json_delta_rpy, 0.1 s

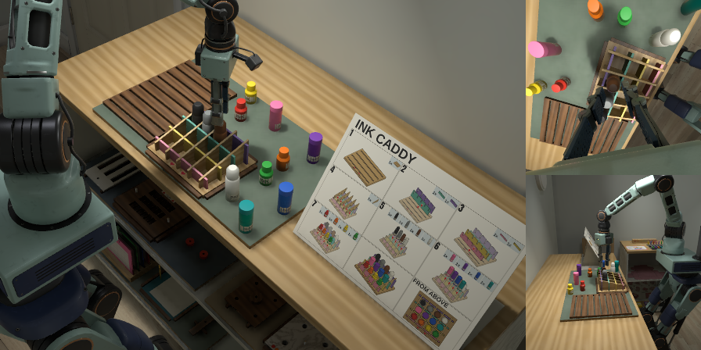R 473 33 953, 1 0 -100, -82 -57 -1, 34. Base. Camera -274 -828 1910, 51 48 -71, 72 -69 5

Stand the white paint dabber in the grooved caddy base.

{"arm": {"position": {"x": -6.1, "y": -10.2, "z": 13.4}}}
